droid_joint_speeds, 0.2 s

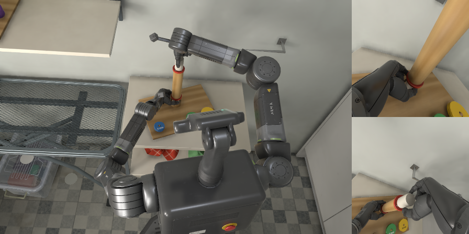R joints 116 12 -94 73 72 -93 83, 602 -48 310, -1 -1 -100, 91 -43 0, 28, tips 15 17 124, 15 76 125, 6 44 73, -10 41 64, -21 39 57. L joints 41 15 -42 81 43 -36 58, 601 -43 48, 6 -84 -55, -100 -8 0, 16, tips 15 -25 124, 15 -69 126, 7 -45 63, -10 -43 56, -22 -42 51. Torso joints 240. Base. Camera -281 202 1217, 55 -16 -82, -20 -98 6

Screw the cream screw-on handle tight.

[-0.21, 0.59, 0.31, 0.41, 0.24, 1.02, -1.92, 0.71, 0.000, 0.000, 0.000, 0.000, 0.000, 0.000, 0.000, 0.000, 0.000, 0.000, 0.001, 0.007, 0.000, 0.000, 0.005, -0.01, 0.00, -0.01, -0.03, 0.02, 0.03, -0.02, 0.99, 0.000, 0.000, 0.000, 0.000, 0.000, 0.000, 0.000, 0.000, 0.000, 0.000, 0.000, 0.000, 0.000, 0.000, 0.000, 0.008, 0.000, 0.000, 0.00]
